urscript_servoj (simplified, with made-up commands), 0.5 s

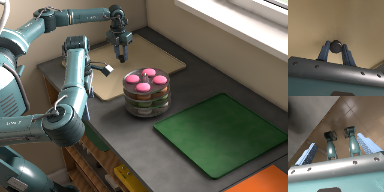R joints 100 16 -78 107 -77 101 -87, 353 0 994, 0 0 -100, 0 -100 0, 110. L joints 65 78 -72 62 -91 83 41, 406 636 809, 1 -1 -100, 85 -52 1, 32. Torso joints 309. Base. Camera 619 -1212 1824, -6 83 -55, 100 1 -9
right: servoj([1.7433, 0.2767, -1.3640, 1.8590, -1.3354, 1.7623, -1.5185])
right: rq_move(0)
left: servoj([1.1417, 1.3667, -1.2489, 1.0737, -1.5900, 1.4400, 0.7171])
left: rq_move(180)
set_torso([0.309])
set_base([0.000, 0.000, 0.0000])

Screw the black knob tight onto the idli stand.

left: servoj([1.2569, 1.3496, -1.1767, 1.3197, -1.6497, 1.6368, 1.2278])
left: rq_move(255)
set_base([0.000, 0.000, -0.0004])
